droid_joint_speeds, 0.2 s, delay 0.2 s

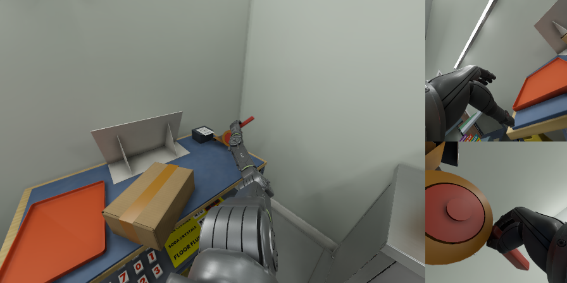R joints -20 54 64 53 -73 -18 62, 148 -952 1000, -33 -92 -22, 67 -39 64, 16, tips 13 24 104, 17 52 105, 4 52 105, -10 52 100, -22 50 92. L joints 24 19 -61 134 -35 -69 52, 448 -41 971, 73 -24 -64, -61 20 -77, 81, tips 13 11 103, 18 -89 104, 3 -90 105, -11 -90 102, -24 -88 86. Torso joints 677. Base. Head -74 29. Camera 76 -92 1374, 24 -84 -49, -96 -27 0

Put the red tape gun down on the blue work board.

[0.27, 0.27, -0.27, 0.09, 1.41, -1.43, -1.03, 0.99, 0.000, 0.000, 0.000, 0.000, 0.000, 0.000, 0.000, 0.000, 0.000, 0.000, 0.000, 0.000, 0.000, 0.000, 0.000, 0.00, 0.00, 0.00, -0.01, 0.00, 0.00, 0.00, 0.01, 0.000, 0.000, 0.000, 0.000, 0.000, 0.000, 0.000, 0.000, 0.000, 0.000, 0.000, 0.000, 0.000, 0.000, 0.000, 0.000, 0.002, 0.001, 0.00, 0.00, 0.00]
